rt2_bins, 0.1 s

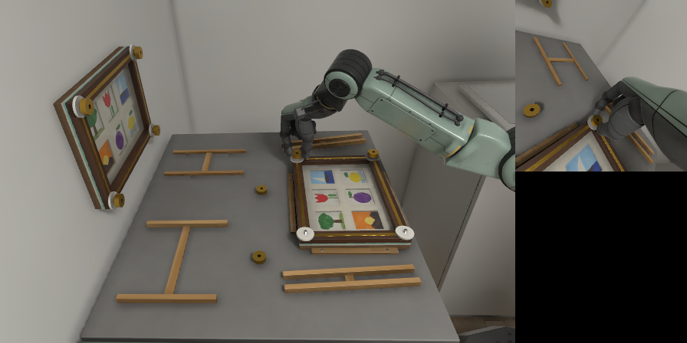R 694 214 834, 2 -1 -100, 97 -23 3, 1, tips 8 41 148, 34 69 151, 8 54 84, -14 50 75. Base. Camera 186 765 1306, 63 -52 -58, -66 -75 -4

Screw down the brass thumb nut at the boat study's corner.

0 128 128 128 128 128 128 255 129 128 128 127 128 128 128 128 128 128 128 128 128 128 128
